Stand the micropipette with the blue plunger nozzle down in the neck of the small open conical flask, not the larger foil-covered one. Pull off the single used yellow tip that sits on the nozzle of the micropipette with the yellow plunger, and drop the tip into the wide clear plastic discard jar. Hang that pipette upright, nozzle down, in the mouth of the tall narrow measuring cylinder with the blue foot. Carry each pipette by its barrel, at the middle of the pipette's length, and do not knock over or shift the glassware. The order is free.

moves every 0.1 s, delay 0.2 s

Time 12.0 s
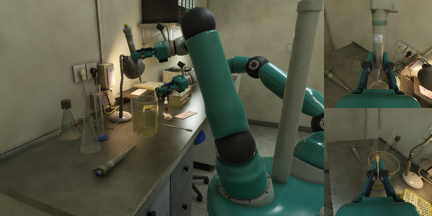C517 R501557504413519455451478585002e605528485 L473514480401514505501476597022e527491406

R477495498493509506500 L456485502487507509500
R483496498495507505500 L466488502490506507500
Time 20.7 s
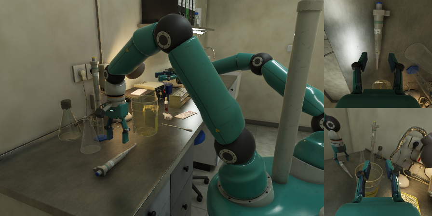C517 R503543516405505470469485594040e610525486 L464586437498600497409500541056e512496393

hold
L500505499
L500514498
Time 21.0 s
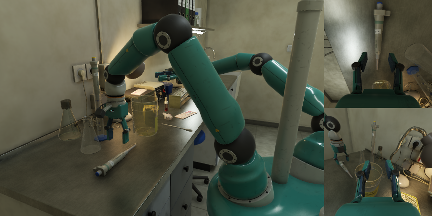C517 R503543516405505470469485594040e610525486 L464586436498600497409500541056e512497393

L500527498
L500535498
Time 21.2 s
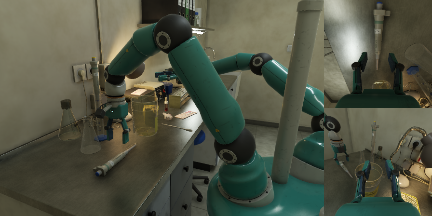C517 R503543516405505470469485594040e610525486 L464588436498600497409500541056e511497394

L500533498
L500526498
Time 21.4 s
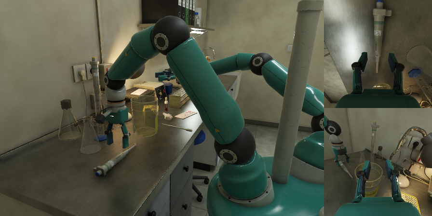C517 R503543516405505470469485594040e610525486 L464595436498600497409500541056e508499395

L501516499
L500508499
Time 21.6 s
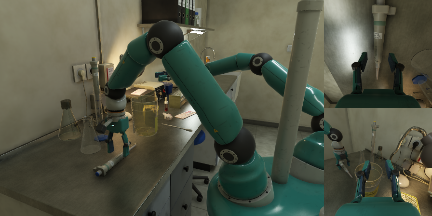C517 R503543516405505470469485594040e610525486 L464602436498600497409500541056e506501397

L500503500
hold
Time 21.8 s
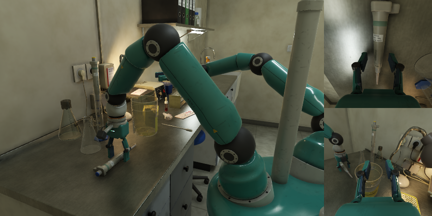C517 R503543516405505470469485594040e610525486 L464605436498600497409500541056e505502398

hold
L500498499500500500460
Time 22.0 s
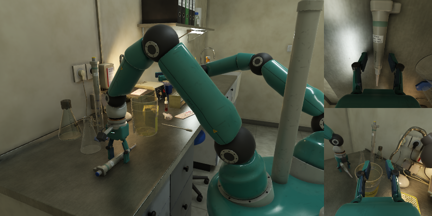C517 R503543516405505470469485594040e610525486 L464606436498600497409500541056e505502398

L500498499500500500460
L500498499500500500460
hold
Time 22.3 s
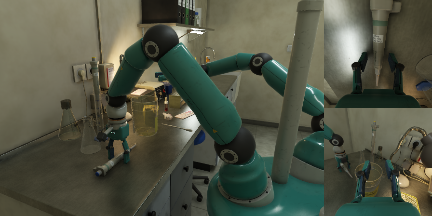C517 R503543516405505470469485594040e610525486 L464606436498600497409500541056e505502398

L500499500500500500460
L500499500500500500466
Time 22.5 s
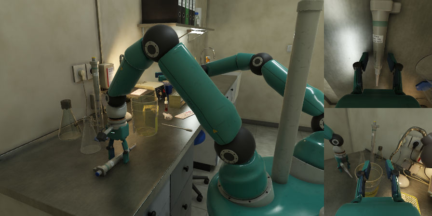C517 R503543516405505470469485594040e610525486 L464605436498600497409500541041e505502398

hold
hold
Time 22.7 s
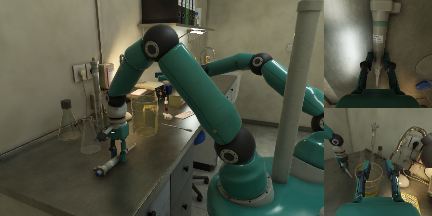C517 R503543516405505470469485594040e610525486 L464605436498600497409500541022e505502398

hold
hold
